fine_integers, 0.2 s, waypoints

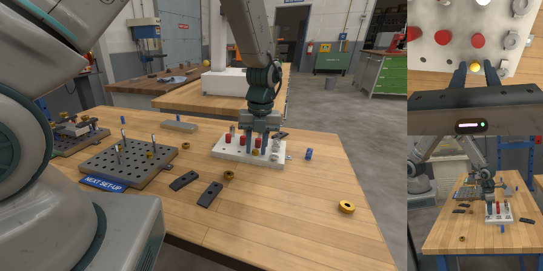R 462 -319 39, 1 0 -100, -8 -100 0, 32. Base. Camera -71 -238 342, 89 13 -44, 13 -99 -3
46226,-31878,3884,31363,-1298,82,3235,0,0,0

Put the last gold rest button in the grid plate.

46211,-31873,3475,31358,-1298,96,3235,7,1,-3
